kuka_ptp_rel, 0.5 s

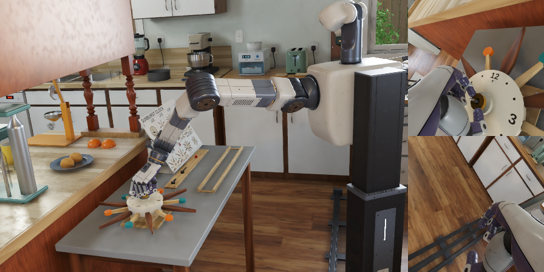R joints 103 70 -109 127 56 -64 67, 500 -270 1017, 0 0 -100, 100 0 0, 27, tips 16 18 107, 16 76 107, 6 44 74, -10 41 66, -22 39 60. L joints 41 108 -86 93 60 -57 118, 213 753 888, 0 -2 -100, 33 -94 2, 12, tips 17 -28 107, 18 -65 108, 6 -44 67, -10 -42 59, -22 -41 54. Torso joints 733. Base. Camera -1326 917 1593, 92 -24 -30, -28 -96 -8

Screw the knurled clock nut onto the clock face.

R: GRIP(26.5)
L: PTP_REL {A1 -1.50, A2 3.26, A3 -3.15, A4 3.10, A5 -8.73, A6 12.55, A7 -5.22}
L: GRIP(7.9)
